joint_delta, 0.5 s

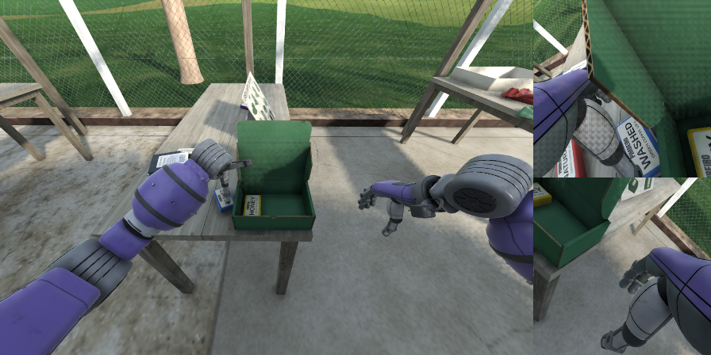R joints 39 63 -9 130 55 -80 28, 437 -273 910, -7 -1 -100, 97 21 -7, 68, tips 15 6 125, 21 89 125, 4 88 125, -12 89 121. L joints 71 24 -43 96 13 -94 59, 598 146 855, 0 0 -100, -93 -37 0, 96, tips 15 20 120, 21 -114 119, 4 -115 121, -13 -115 116. Torso joints 405. Base. Head 0 43. Camera 178 0 1290, 73 0 -68, 0 -100 0

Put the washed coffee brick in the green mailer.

R500500500500500500500501t500500500i500501500m500500500r500500500 L456494482452466580519500t500501498i500500500m500500500r500500500 B500500500
